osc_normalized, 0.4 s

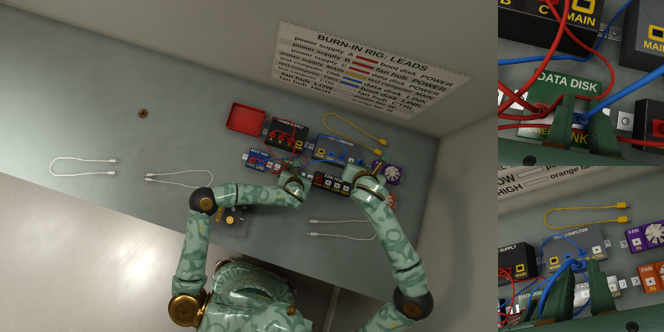R 688 -112 277, 57 -1 -82, -1 -100 0, 16. L 653 48 42, 58 2 -82, 3 -100 0, 16. Base. Camera 386 154 1272, 18 6 -98, 34 -94 1

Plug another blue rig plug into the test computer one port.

[0.000, 0.000, 0.000, 0.000, 0.000, 0.000, 1.00, 0.012, -0.006, 0.086, -0.005, -0.028, 0.004, 1.00, 0.000, 0.000, 0.000]
